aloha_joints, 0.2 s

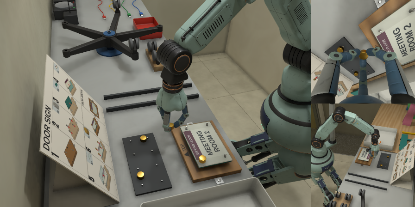R joints -37 25 95 -8 53 -99, 399 305 90, 0 -1 -100, -77 64 0, 16, tips 0 -16 146, 15 8 146, -14 8 146. Torso joints 189. Base. Camera 330 965 724, 14 -76 -64, -98 -18 1
[-0.642, 0.433, 1.650, -0.144, 0.919, -1.730, 0.12, 0.000, -0.016, 0.146, 0.015, 0.008, 0.146, -0.014, 0.008, 0.146, 0.189, 0.000, 0.000, 0.000]

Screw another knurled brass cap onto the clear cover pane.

[-0.642, 0.390, 1.724, -0.150, 0.887, -2.107, 0.01, 0.000, -0.008, 0.143, 0.005, 0.003, 0.141, -0.004, 0.003, 0.141, 0.189, 0.000, 0.000, 0.000]
